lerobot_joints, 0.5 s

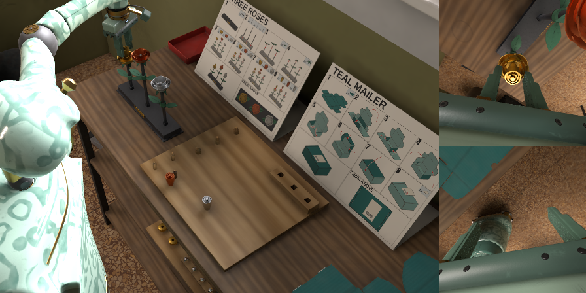R joints 94 57 -76 91 131 -125 77, 521 -355 226, 0 0 -100, 0 -100 0, 110. L joints 120 103 -103 61 120 -115 -40, 236 766 182, 0 1 -100, -60 -80 0, 35. Torso joints 295. Base. Camera 312 -566 1127, 11 67 -73, 99 -17 -1
{"right_j1.pos": 94.1, "right_j2.pos": 57.2, "right_j3.pos": -75.8, "right_j4.pos": 91.5, "right_j5.pos": 131.2, "right_j6.pos": -124.6, "right_j7.pos": 77.4, "right_grip.pos": 100, "left_j1.pos": 119.6, "left_j2.pos": 102.8, "left_j3.pos": -103.0, "left_j4.pos": 61.2, "left_j5.pos": 120.4, "left_j6.pos": -115.0, "left_j7.pos": -40.3, "left_grip.pos": 32, "t1.pos": 295.4, "forward.pos": 0.0, "left.pos": 0.0, "turn_left.pos": 0.0}

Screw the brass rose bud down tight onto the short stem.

{"right_j1.pos": 94.4, "right_j2.pos": 57.2, "right_j3.pos": -75.9, "right_j4.pos": 91.5, "right_j5.pos": 131.5, "right_j6.pos": -124.9, "right_j7.pos": 77.6, "right_grip.pos": 100, "left_j1.pos": 111.9, "left_j2.pos": 102.3, "left_j3.pos": -98.2, "left_j4.pos": 60.7, "left_j5.pos": 122.4, "left_j6.pos": -112.8, "left_j7.pos": 22.5, "left_grip.pos": 32, "t1.pos": 293.8, "forward.pos": -0.1, "left.pos": -0.3, "turn_left.pos": 0.0}
